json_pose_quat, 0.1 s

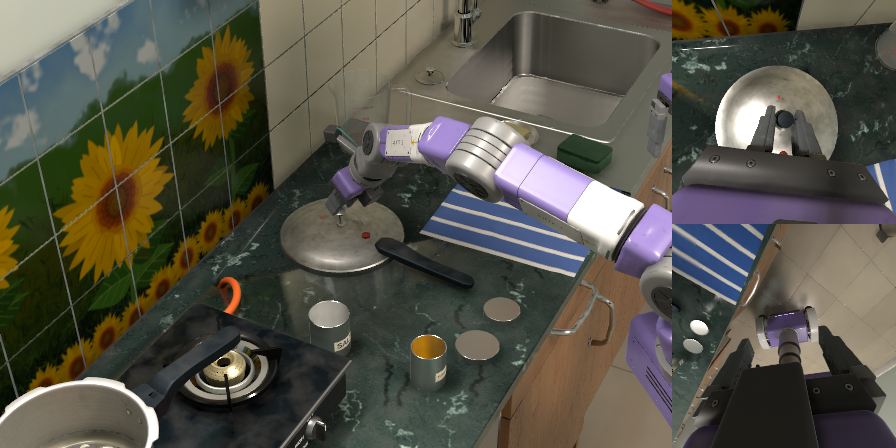R 421 -36 259, 0 0 -100, 0 -100 0, 94. L 670 486 82, 52 25 -82, 44 -90 0, 26. Camera -942 882 1264, 78 -19 -60, -26 -97 -4
{"right": {"position": [0.421, -0.036, 0.259], "rotation": [0.000, -1.000, 0.000, 0.000], "gripper": 0.094}, "left": {"position": [0.670, 0.486, 0.082], "rotation": [0.070, -0.929, -0.213, -0.293], "gripper": 0.026}}

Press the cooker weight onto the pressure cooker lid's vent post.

{"left": {"position": [0.667, 0.484, 0.080], "rotation": [0.071, -0.929, -0.216, -0.293], "gripper": 0.016}}
